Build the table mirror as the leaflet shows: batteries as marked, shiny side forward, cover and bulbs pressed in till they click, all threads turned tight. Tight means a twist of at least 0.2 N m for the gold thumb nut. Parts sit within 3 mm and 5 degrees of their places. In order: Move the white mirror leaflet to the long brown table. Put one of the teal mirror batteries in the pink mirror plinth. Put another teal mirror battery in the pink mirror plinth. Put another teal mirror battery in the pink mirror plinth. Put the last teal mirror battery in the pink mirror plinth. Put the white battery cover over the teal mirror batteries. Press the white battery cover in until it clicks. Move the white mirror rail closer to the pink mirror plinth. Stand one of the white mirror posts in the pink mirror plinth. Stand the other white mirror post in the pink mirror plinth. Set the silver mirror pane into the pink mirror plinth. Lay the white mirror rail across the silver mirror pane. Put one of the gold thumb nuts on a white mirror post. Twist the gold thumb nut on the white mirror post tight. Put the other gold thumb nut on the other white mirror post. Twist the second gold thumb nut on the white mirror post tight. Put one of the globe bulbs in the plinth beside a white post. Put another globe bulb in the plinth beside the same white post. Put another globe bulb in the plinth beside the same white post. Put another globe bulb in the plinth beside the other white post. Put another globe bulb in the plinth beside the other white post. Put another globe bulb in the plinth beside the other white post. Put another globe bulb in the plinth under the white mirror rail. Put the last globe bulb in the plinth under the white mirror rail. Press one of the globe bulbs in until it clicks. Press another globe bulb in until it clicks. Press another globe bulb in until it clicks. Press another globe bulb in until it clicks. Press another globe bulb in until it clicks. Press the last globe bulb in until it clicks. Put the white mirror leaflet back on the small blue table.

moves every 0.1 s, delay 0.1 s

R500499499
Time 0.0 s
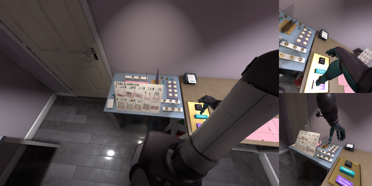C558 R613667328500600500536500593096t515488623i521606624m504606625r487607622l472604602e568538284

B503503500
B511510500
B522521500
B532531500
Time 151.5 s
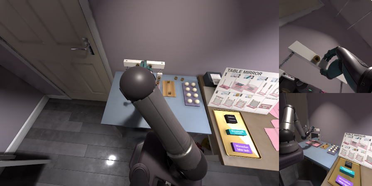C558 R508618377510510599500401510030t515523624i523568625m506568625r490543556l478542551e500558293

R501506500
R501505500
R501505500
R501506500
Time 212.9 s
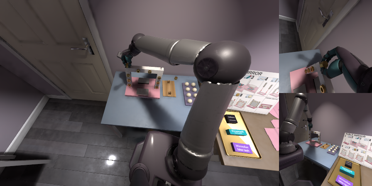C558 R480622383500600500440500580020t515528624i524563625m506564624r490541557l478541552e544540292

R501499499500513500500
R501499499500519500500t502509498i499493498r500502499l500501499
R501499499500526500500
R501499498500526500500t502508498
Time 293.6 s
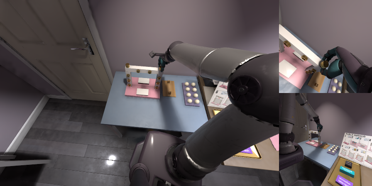C558 R537622377500600499486501599032t514523624i524570625m506569625r491540561l478540555e553531272

R501498500501449501500m500501500r500500502l500500503
R501498500501441501500m500499500
R501498500500434502500r500500502
R501498499500429502500r500500502l501500501
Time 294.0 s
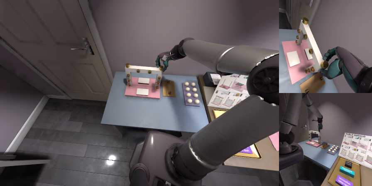C558 R537622377501600500433501574034t515522624i524571625m506572625r491540563l478540558e569537280

R501498499500427501500
R502499499500426501500t500505500i500495500m500496500r499500502
R502500499500426500500l500500501
R502501499499429500500t500505500i500495500m500496500
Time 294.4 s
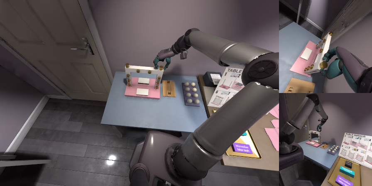C558 R537621377500600501400500501029t515525624i524568625m506569625r490540565l479539559e580552298

R502501499499448500500t500499500i500495500m500496500r500500501
R501501498498470499500t500498500i500495500m500496500
Ri499499500m500496500
Rm500495500
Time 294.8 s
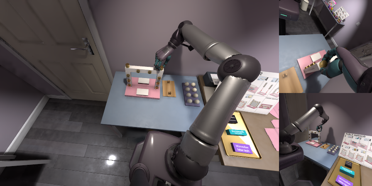C558 R537621377499600500415499448024t515525624i524564626m506564625r490540566l479539560e578561309

Rm500495500
Rt500504499i500496499m500499499
Rt501510498i500493498m500497498r500500498l500500498
R501500499500501500500t501516496i499491498m499495497r500500497
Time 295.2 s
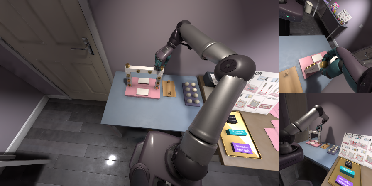C558 R537622377500600500415500447022t515526624i524564625m506563625r490540566l479539560e577561310

R501500499500509500500i499491497m499493497l501500497
R501499499500520500500r500500497
R501499498500529500500t501509498i499493498m500496499r500500497l501501497
R501499499501534500500t502510498
